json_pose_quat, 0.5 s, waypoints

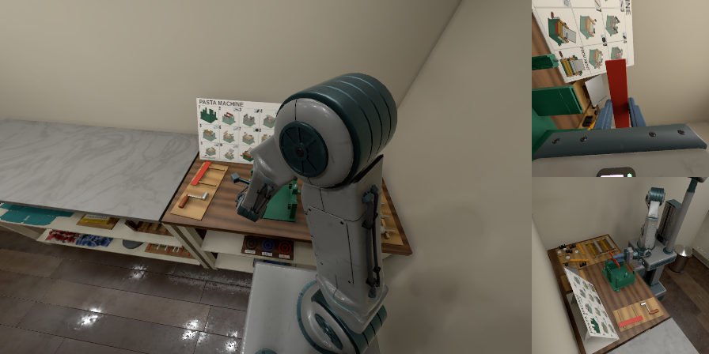R 477 201 213, 98 -17 -6, 6 -3 100, 27. Base. Camera 1 161 657, 65 9 -75, 14 -99 0
{"arm": {"position": [0.477, 0.201, 0.213], "rotation": [0.518, 0.562, 0.464, 0.448], "gripper": 0.027}, "base": [0.000, 0.000, 0.000]}

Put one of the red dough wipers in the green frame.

{"arm": {"position": [0.473, 0.198, 0.122], "rotation": [0.525, 0.540, 0.473, 0.457], "gripper": 0.000}, "base": [0.000, 0.000, 0.001]}
